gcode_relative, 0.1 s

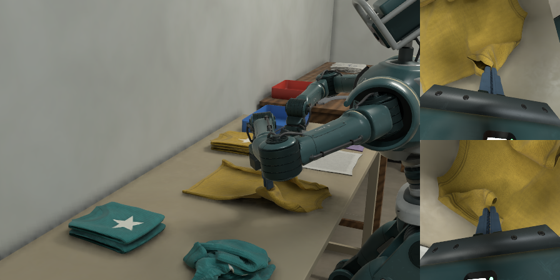R 343 -39 63, -1 20 -98, 67 73 14, 4. L 351 156 93, -1 -31 -95, -79 58 -18, 2. Base. Camera -110 1513 676, 41 -86 -30, -90 -43 0

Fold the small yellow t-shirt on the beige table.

T1 G91 G1 X-0.3 Y7.4 Z-0.8 A1.1 B-0.3 C1.4 S3.2
T2 G91 G1 X0.0 Y0.0 Z0.0 A0.0 B0.0 C0.0 S2.4
